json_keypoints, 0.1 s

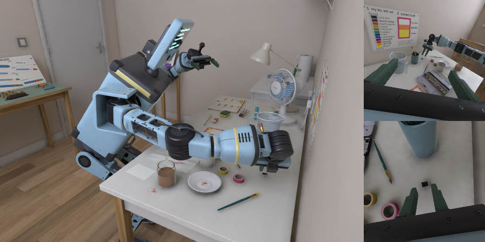R 690 -298 50, 2 58 -82, 100 -5 -1, 30. L 419 236 341, 48 -86 -19, -88 -48 -6, 110. Base. Camera 494 -1093 573, -15 91 -39, 99 16 -1
{"right": {"points": [687.6, -367.4, 148.3, 664.9, -297.2, 50.4, 714.8, -299.5, 50.0]}, "left": {"points": [361.2, 339.0, 364.3, 361.9, 205.2, 337.5, 475.8, 267.4, 345.4]}, "base": [0.0, 0.0, 0.000]}

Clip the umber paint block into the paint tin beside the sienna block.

{"right": {"points": [687.9, -367.2, 143.2, 665.7, -297.4, 44.9, 715.6, -299.9, 44.5]}, "left": {"points": [360.7, 338.9, 364.5, 361.3, 205.0, 337.8, 475.3, 267.1, 345.7]}, "base": [-0.2, -0.1, 0.000]}
